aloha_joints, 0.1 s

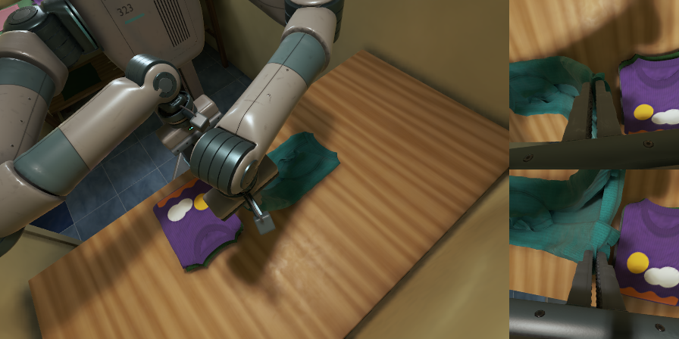R joints 90 36 -85 135 -98 89 101, 466 -101 1014, 18 11 -98, -2 -99 -12, 6. L joints 93 -5 -91 67 -84 99 70, 611 -107 1015, -10 13 -99, -4 -99 -12, 7. Torso joints 729. Base. Camera 804 -192 1540, -43 23 -87, 64 76 -11
[1.628, -0.084, -1.580, 1.164, -1.460, 1.731, 1.219, 0.05, 1.563, 0.628, -1.477, 2.358, -1.713, 1.556, 1.757, 0.05, 0.729, 0.000, 0.000, 0.000]

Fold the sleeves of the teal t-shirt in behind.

[1.637, -0.021, -1.549, 1.232, -1.445, 1.715, 1.225, 0.06, 1.615, 0.556, -1.487, 2.324, -1.662, 1.596, 1.797, 0.03, 0.729, 0.000, 0.000, 0.000]
